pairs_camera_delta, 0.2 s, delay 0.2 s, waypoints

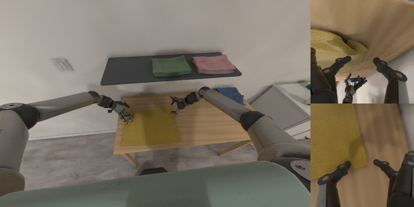R 148 37 888, -50 34 80, 4 -91 41, 54, tips 0 -36 145, 23 100 131, 0 35 146, -23 102 129. L -219 58 851, 51 32 80, -21 -86 47, 53, tips 0 36 145, 23 -102 129, 0 -35 146, -23 -102 129. Base. Head -6 52. Camera 765, 0 -61 -79

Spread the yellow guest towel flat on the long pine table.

R: position x=-5 y=+12 z=-21 rotation rx=+1.9 ry=-1.6 rz=-3.4 grip=+29 thumb thumb_x=+0 thumb_y=-15 thumb_z=+0 index index_x=+0 index_y=+3 index_z=-3 middle middle_x=+0 middle_y=+14 middle_z=+0 ring ring_x=+0 ring_y=-1 ring_z=+1 | L: position x=+3 y=+3 z=-15 rotation rx=-3.0 ry=-1.9 rz=-5.6 grip=+34 thumb thumb_x=+0 thumb_y=+19 thumb_z=+0 index index_x=+0 index_y=+0 index_z=+0 middle middle_x=+0 middle_y=-18 middle_z=+0 ring ring_x=+0 ring_y=+0 ring_z=+0 | base forward=-1 left=+0 turn_left=+0.0 | head pan=+0.1 tilt=-0.1
